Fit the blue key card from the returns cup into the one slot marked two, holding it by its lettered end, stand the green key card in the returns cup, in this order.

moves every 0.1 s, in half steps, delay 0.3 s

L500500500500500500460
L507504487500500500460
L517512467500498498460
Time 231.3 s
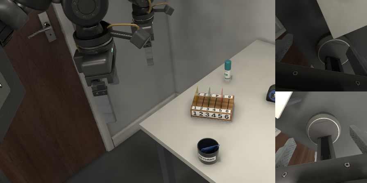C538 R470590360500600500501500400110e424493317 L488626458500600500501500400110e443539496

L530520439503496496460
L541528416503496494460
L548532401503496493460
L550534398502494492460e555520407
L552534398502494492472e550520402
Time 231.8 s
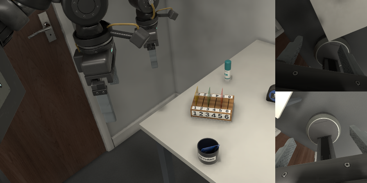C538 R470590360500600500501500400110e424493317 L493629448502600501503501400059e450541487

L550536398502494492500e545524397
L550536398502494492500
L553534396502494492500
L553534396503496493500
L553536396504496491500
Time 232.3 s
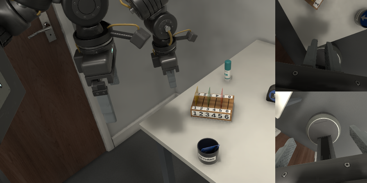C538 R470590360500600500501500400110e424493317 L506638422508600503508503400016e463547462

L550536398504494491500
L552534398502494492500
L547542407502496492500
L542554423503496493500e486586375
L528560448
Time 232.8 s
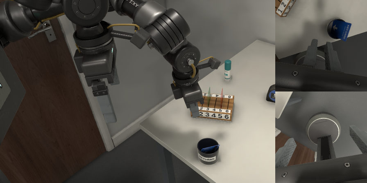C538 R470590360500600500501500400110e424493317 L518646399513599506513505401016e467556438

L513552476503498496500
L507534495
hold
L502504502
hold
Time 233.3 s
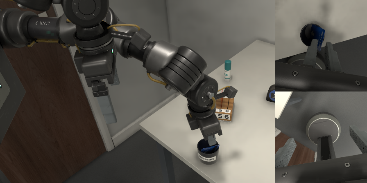C538 R471590360500600500501500400110e424493317 L525659384516598509516506401016e464575410

hold
L500514500
L500528502
L499540504
L499536506
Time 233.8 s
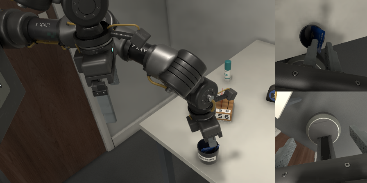C538 R470590360500600500501500400110e424493317 L525661384516598509516506401016e463576410

L497524516
L497508528
L495496534
L496492532
L496494520
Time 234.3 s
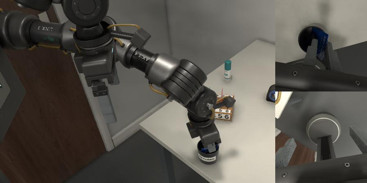C538 R470590360500600500501500400110e424493317 L525668387516598509516506401016e464580413

hold
hold
L500500500502500500484
hold
hold
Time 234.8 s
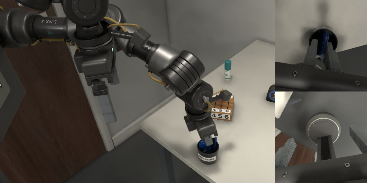C538 R470590360500600500501500400110e424493317 L524667392517598509516506401016e466578420

hold
hold
hold
L501476496498500500500
L501450494496500499500
L501420494494500499500
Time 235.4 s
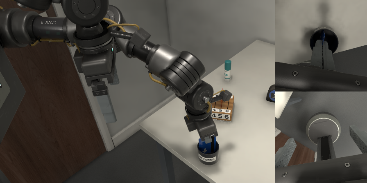C538 R470590360500600500501500400110e424493317 L524667392516598510516507401000e466578419

L501406494492502500500
L502402500492510500500
L504412511494520501500
L504444523496532501500
L504478531498538500500
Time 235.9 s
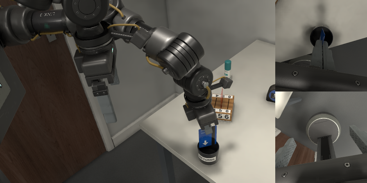C538 R470590360500600500501500400110e424493317 L524651390517598505514502401000e467565425

L505498538500540500500
L505500538500540500500
L505500536500540502500
L503502535500538502500
L503500535500538500500
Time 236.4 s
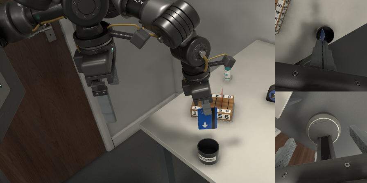C538 R470590360500600500501500400110e424493317 L526641397518598498485500401000e468558438

L503500537500540500500
L503500537500540500500
L503500535500540500500
L503500535500538500500
L503500535500540500500
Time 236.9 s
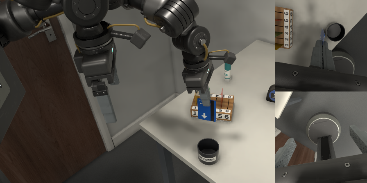C538 R470590360500600500501500400110e424493317 L526641406515599492453500412000e467557447

L503500537500540500500
L503500537500540500500
L503500537500538500500
L503500537500540500500
L503500537500540500500
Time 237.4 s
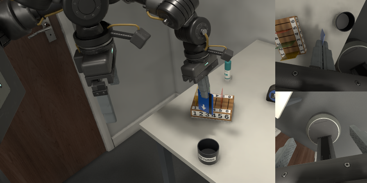C538 R470590360500600500501500400110e424493317 L527641415512599487425500433000e466556454

L503500537500540500500
L503500537500538500500
L503500537500540500500e501508504
L503500537500540500500e501512504
L503500535500540500500e502512500
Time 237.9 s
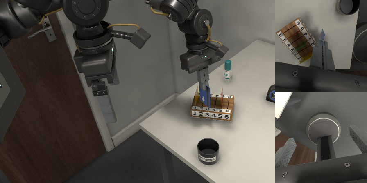C538 R470590360500600500501500400110e424493317 L528642424506599484407500463000e466555457

L503500537500538500500e503510496
L503498537500540500500e504512491
L501500539500540500500e504516489
L503502537500540500500e505518483
L501502535502536500500e506516481
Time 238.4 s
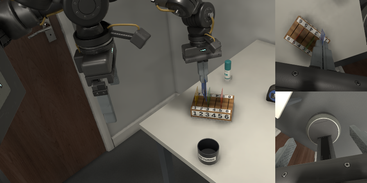C538 R470590360500600500501500400110e424493317 L529641434501598482400500496000e466558457

L502500531502534500500
L502498523500526500500
L501500516500518500500
L500500508
hold
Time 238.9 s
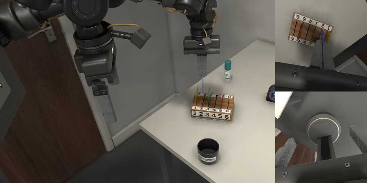C538 R470590360500600500501500400110e424493317 L530642443495598483404500528000e467561453

hold
hold
L500522498
L498544498500502500500
L498562498
L502560498
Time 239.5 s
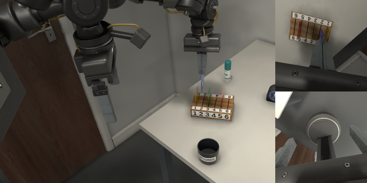C538 R470590360500600500501500400110e424493317 L530642444494598484406500533000e468562452

L500548498498500500500
L500532500
L500514502
L498510500
L500506500
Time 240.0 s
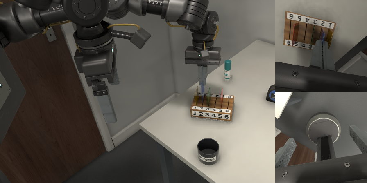C538 R471590360500600500501500400110e424493317 L530655443494598483406500534000e468571452

L500506500
L500506500
L500506500
hold
hold
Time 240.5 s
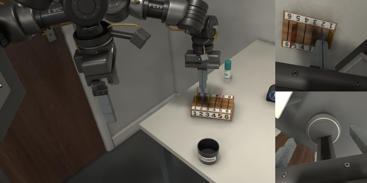C538 R470590360500600500501500400110e424493317 L530657444494598483406500534000e468573452

hold
L500516500
L500530500
L498536500
L500530500
L500522500
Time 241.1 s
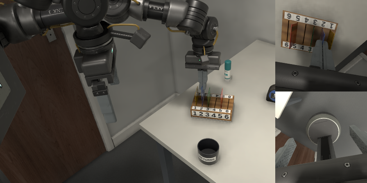C538 R470590360500600500501500400110e424493317 L530660444494598483406500534000e468576451

L500514500
L500506500
hold
hold
hold
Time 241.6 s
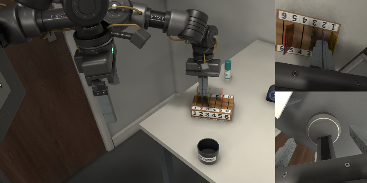C538 R470590360500600500501500400110e424493317 L530666444494598483406500534000e468579450

L500502498500500500511
hold
hold
hold
hold
hold
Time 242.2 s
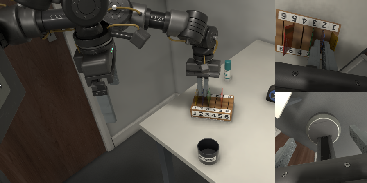C538 R470590360500600500501500400110e424493317 L530666443494598483406500534011e468580450

L500480502
L500460500502500500500
L504450499509500496500
L509460498518500493500
L515476499526500491500
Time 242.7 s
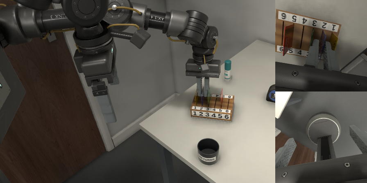C538 R470590360500600500501500400110e424493317 L530664444494598483406500534011e468577451

L519494498533500490500e502502445
L519502496533500490500e503508444
L515502497529500489500e501514453
L511500498520500492500e500510467
L506500499515500495500e499506473
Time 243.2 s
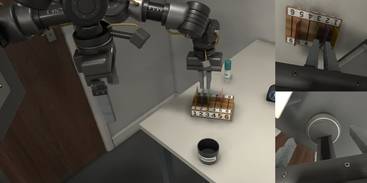C538 R470590360500600500501500400110e424493317 L533657443501600502406500534011e469572442

L504502501509500498500
hold
hold
hold
hold
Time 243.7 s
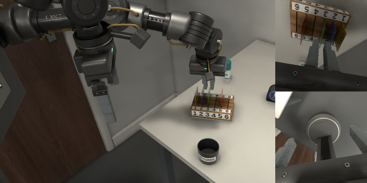C538 R470590360500600500501500400110e424493317 L535658443506598516406500534011e469574437

L500516500
L500532500
L500540500
L502534500
L500522500
hold
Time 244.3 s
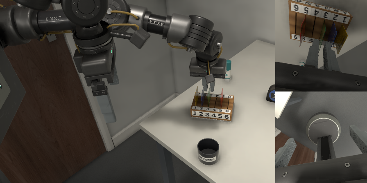C538 R470590360500600500501500400110e424493317 L535662443506599516406500534011e469578436

hold
L500500500500500500489
L500500500
hold
hold
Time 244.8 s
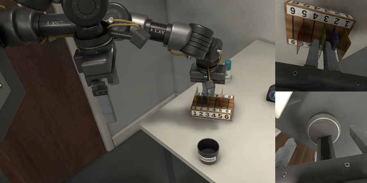C538 R470590360500600500501500400110e424493317 L535665443506599516406500534011e468581435

hold
hold
L500478500
L500458500
L500444500
L498440500
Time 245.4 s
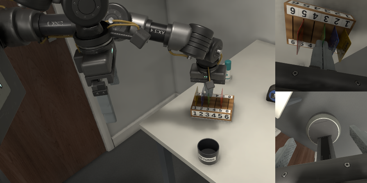C538 R470590360500600500501500400110e424493317 L535665443506599516406500534000e469580435

L498426500
L497414493
L489422463498508498500
L479442429498518498500
L474468403499524496500
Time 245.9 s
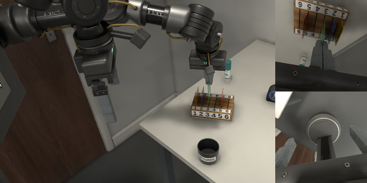C538 R470590360500600500501500400110e424493317 L535647443506598516406500534000e469566438

L470490392497526495500
L470502384497528495500
L472502384497528495500
L471504386496528497500
L470508390494528497500
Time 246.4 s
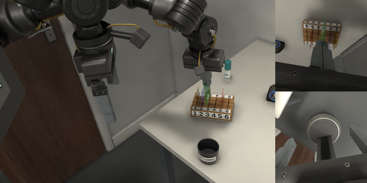C538 R470590360500600500501500400110e424493317 L529640420513598513414505551000e467554438

L474526405497524495500
L480546427497518495500
L488552457
L495544483498504500500
L498526498
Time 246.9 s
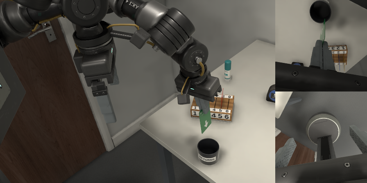C538 R470590360500600500501500400110e424493317 L522645395519598507428509568000e466556429

L500510500
hold
hold
hold
L500518502
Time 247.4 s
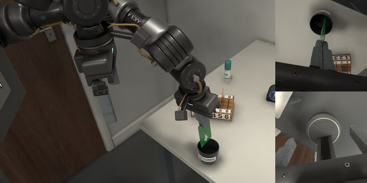C538 R470590360500600500501500400110e424493317 L522651393519598506429509570000e467560427

L500538502
L500554500
L500554498
L500550500
L500538502
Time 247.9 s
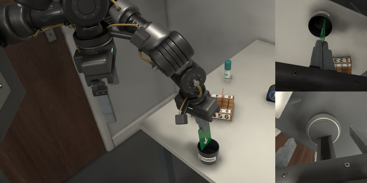C538 R470590360500600500501500400110e424493317 L522657393519598506429509569000e467564427

L500526502
L500518500
hold
hold
hold
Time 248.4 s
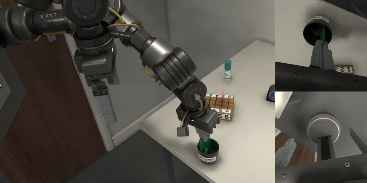C538 R470590360500600500501500400110e424493317 L522666393519598506429509570000e468571426

L498500500500500500522
hold
hold
hold
hold
hold
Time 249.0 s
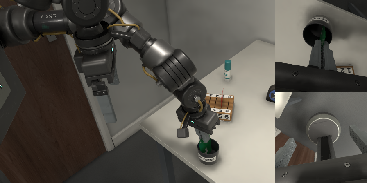C538 R470590360500600500501500400110e424493317 L522667393519598506429509570018e468572426

L500490502500500500538
L500472502
L495450503
L489430504
L483424505
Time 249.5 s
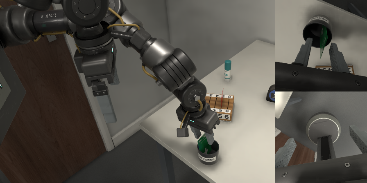C538 R470590360500600500501500400110e424493317 L522665393519598506429509570050e468570426

L478426506
L479440504
L483454503
L489472502
hold
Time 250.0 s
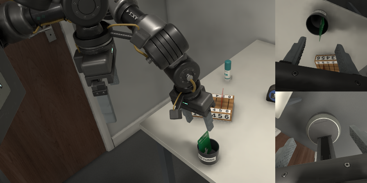C538 R470590360500600500501500400110e424493317 L518647394519598506429510570060e467557432

L498498500
hold
hold
hold
hold
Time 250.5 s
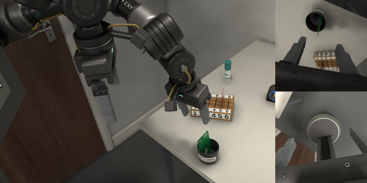C538 R470590360500600500501500400110e424493317 L517644394519598506429509570060e466554434

hold
hold
hold
hold
hold
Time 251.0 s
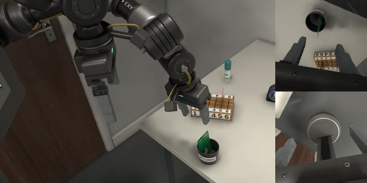C538 R470590360500600500501500400110e424493317 L517644394519598506429509570060e466554434

done
